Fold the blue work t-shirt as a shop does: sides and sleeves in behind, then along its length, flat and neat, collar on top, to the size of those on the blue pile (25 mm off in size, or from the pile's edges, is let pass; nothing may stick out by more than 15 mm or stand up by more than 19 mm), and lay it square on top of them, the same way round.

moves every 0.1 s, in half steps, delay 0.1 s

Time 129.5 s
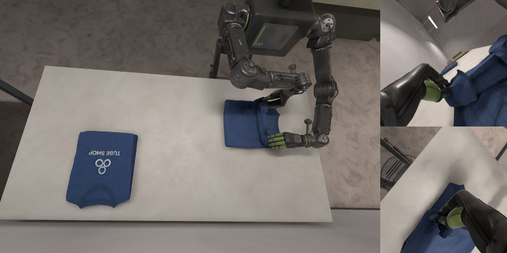C571 R625713358433575501575567498000t512535625i520548625m504551625r487548622l472549609e566645350 L624712302431572502572569499002t515465626i525449626m504447627r487452622l472451609e701694368

R471498503 L471498503 B500514499
R471498503 L471496503 B500513500
R472498501 L473496503 B500513500
R476498502 L476498502 B500512500
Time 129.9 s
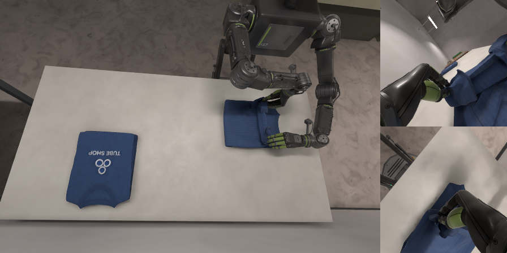C571 R625713358433575501575567498000t512535625i520548625m504551625r487548622l472549609e566645350 L624712302431572502572569498002t515465626i525449626m504447627r487452622l472451609e704694367

R480498503 L480498503 B500510500
R482498502 L482498502 B500508500
R483498500 L484498503 B500507500
R487500502 L487498502 B500506500
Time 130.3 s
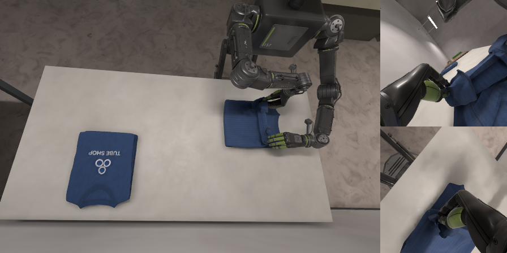C571 R625713358433574501574567498000t511535625i520548625m504551625r487548622l472549609e567644350 L624712302431572502572569498002t515465626i525449626m504447627r487452622l472451609e705695366

R490500503 L490498503 B500504500
L495498502 B500503500
R495498502
hold
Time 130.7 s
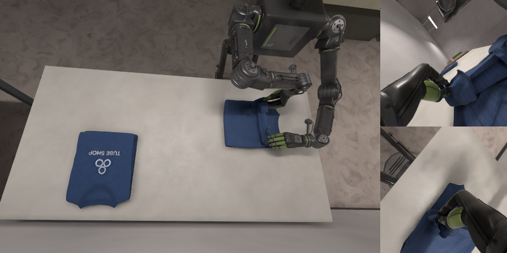C571 R625713358433574501574567498000t511535625i520548625m504551625r487548622l472549609e567645350 L625712302431572502572569498002t515465626i525449626m504447627r487452622l472451609e706695366

hold
hold
hold
hold
R506504502 L506502502
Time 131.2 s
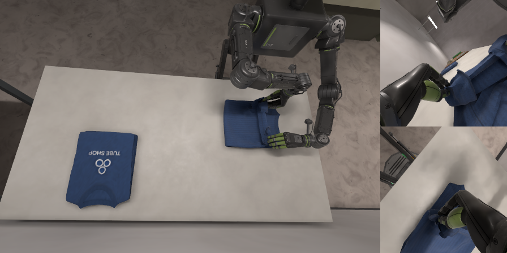C571 R625713358433574501574567498000t511535625i520548625m504551625r487548622l472549609e567645350 L624712302431572502572569498002t515465626i525449626m504447627r487452622l472451609e706695366

R512508502 L510508501499500502500
R516512502499500502500 L516512503
R519514500 L518514502
R521516501501500503500 L521516501499500502500
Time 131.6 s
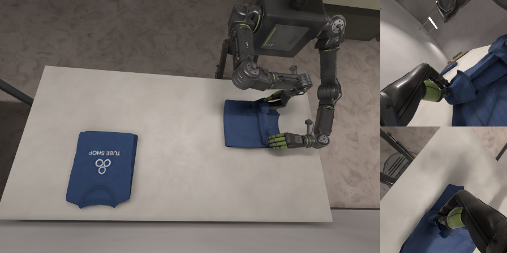C571 R628715358433574501574568498000t511535625i520548625m504551625r487548622l472549609e571646350 L627715302430572502572570498002t515465626i525449626m504447627r487452622l472451609e707696367

R521518501 L520516503501500504500
R521516501499500502500 L520516503
R519514500 L518516502
R516514502499500502500 L516512502499500502500
